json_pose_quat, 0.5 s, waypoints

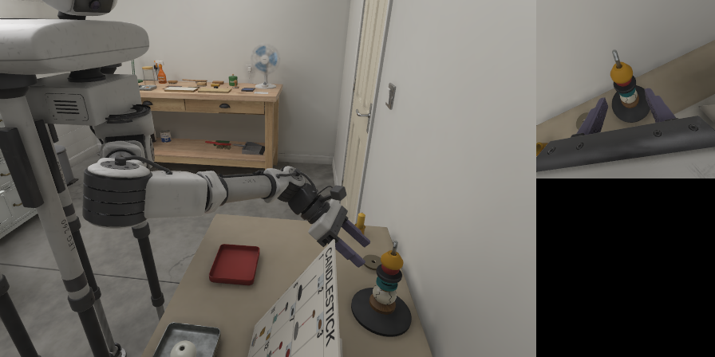R 821 -107 162, 78 -24 -57, -28 -96 1, 66. Base. Camera 692 -688 617, -12 89 -44, 99 14 0
{"arm": {"position": [0.821, -0.107, 0.162], "rotation": [0.071, 0.878, -0.124, 0.456], "gripper": 0.066}, "base": [0.000, 0.000, 0.000]}

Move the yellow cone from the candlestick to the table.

{"arm": {"position": [0.840, -0.111, 0.187], "rotation": [0.070, 0.878, -0.124, 0.457]}}
